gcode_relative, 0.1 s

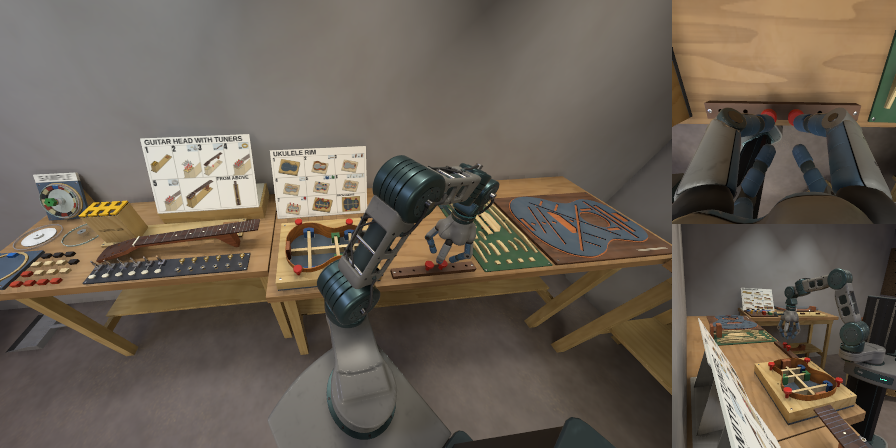R 170 -463 108, 0 1 -100, -97 -26 0, 41, tips 0 -30 157, 30 0 157, 0 30 158, -30 0 157. Base. Head -37 43. Camera 6 113 693, 58 -44 -68, -61 -80 0

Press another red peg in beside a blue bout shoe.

G91 G1 X-3.4 Y-4.3 Z-2.7 A-0.1 B-0.1 C-0.5 S41.9
